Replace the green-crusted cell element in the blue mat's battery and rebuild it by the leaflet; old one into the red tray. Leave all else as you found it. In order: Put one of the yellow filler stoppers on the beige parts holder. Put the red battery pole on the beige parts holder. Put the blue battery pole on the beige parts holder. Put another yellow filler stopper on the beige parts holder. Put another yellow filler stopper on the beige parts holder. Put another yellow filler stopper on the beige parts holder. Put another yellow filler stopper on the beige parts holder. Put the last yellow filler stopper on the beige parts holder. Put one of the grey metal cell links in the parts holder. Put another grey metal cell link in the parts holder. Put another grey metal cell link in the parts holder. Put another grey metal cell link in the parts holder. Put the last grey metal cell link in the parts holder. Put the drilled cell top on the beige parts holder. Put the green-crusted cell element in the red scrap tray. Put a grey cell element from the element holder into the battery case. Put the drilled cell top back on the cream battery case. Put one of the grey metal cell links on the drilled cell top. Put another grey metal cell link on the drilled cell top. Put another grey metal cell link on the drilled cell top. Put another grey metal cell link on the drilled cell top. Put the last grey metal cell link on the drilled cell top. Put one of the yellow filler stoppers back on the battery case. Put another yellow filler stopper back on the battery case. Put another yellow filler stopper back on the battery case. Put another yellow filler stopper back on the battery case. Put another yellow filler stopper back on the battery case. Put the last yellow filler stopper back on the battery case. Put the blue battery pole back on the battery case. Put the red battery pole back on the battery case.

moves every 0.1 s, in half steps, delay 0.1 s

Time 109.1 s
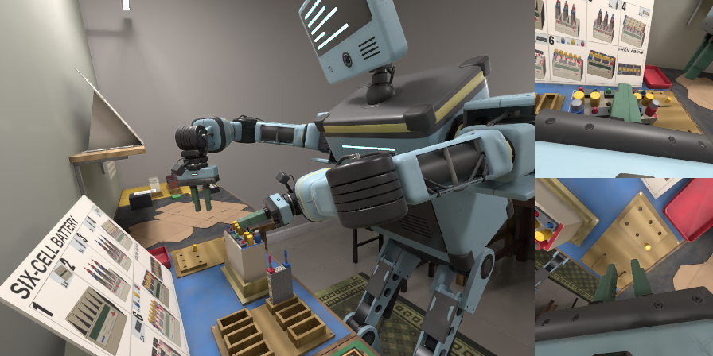C513 R447560433500600500401500511023e476505505 L474561403405521479478499598000e532527341

R558500465500536498500e499486484
R558500465500536498500
R560504465500534498500
R561500463500528500500
R563502462500522500500
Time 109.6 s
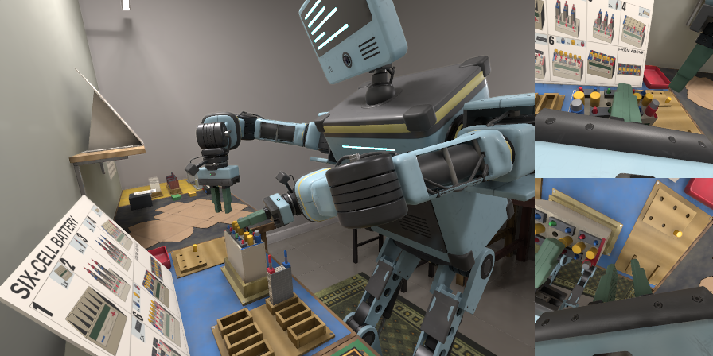C513 R464560424500600500410500543023e476502501 L474561403405521479478499598000e532527341

R558506465
R547514471500504498500
R525520484
R505524495
R498526500
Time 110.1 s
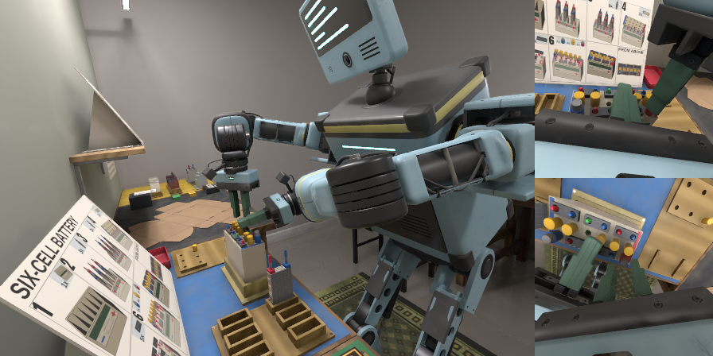C513 R476563417500600500413500550023e475501494 L474561403405521479478499598000e532527341

R496524501
R496514499e500500500
hold
R498502500
hold
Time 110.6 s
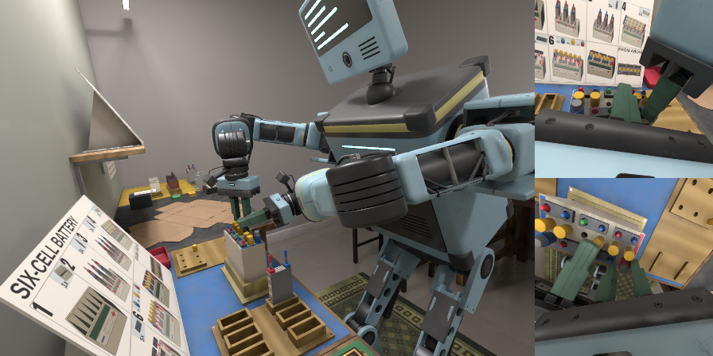C513 R476567417500600500413500549023e474503494 L474561403405521479478499598000e532527341

hold
hold
R494500499
hold
hold
R496502499
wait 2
R498502500500500500477
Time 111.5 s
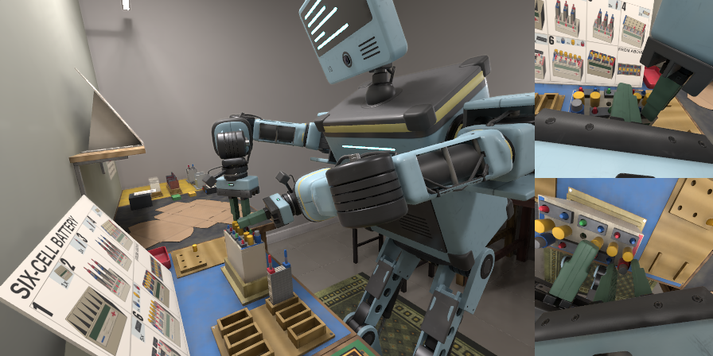C513 R476567417500600500413500549023e474503494 L474561403405521479478499598000e532527341

hold
hold
hold
R498496498500526500500
R498488498500572500500
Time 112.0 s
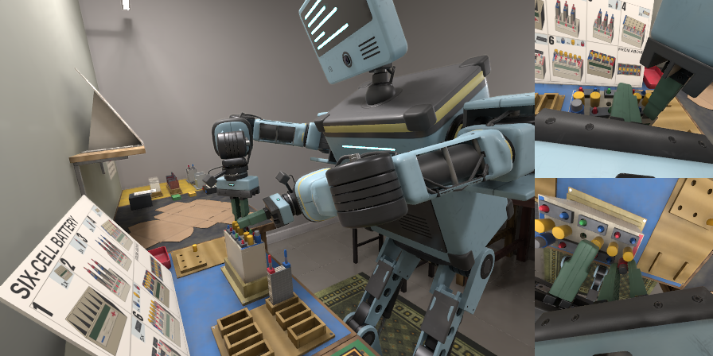C513 R476567417500600500414500551014e474503494 L474561403405521479478499598000e532527341

R501482496500606500500e504480499
R501486494500616500500e505478497
R501490496500564500500e504482499
R498492500500470500500
R496492501500408500500
